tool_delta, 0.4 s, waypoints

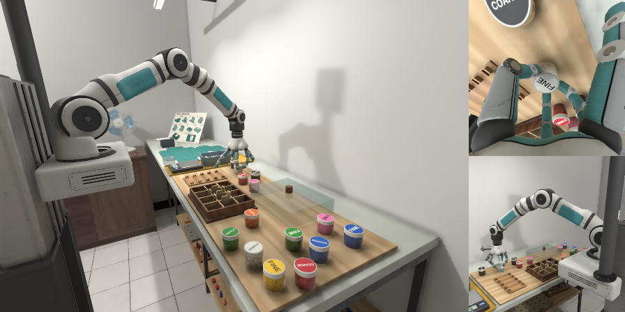R 8 343 1120, 0 100 0, 45 0 -89, 41, tips 0 -29 146, 108 -35 133, 16 22 147, -17 23 146, -108 -35 133. Base. Camera 1264, -1 25 97, 100 4 0

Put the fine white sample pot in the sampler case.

R498503462500500496485t500509496i491503507m494492496r505494497l509503507
